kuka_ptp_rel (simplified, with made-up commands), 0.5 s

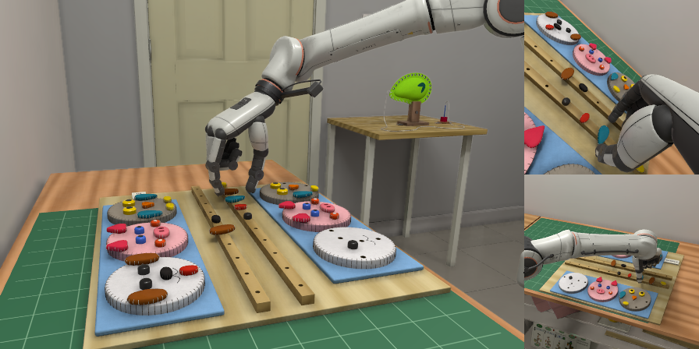R joints 40 35 74 23 59 -86, 689 -358 57, 4 2 -100, 98 18 4, 29, tips 21 32 177, 21 102 178, 9 61 105, -14 57 94, -30 55 85. Torso joints 270. Base. Camera 909 497 321, -30 -92 -26, -95 31 1

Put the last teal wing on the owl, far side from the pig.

PTP_REL {A1 0.06, A2 0.47, A3 1.62, A4 2.18, A5 -2.38, A6 -1.16}
GRIP(28.4)
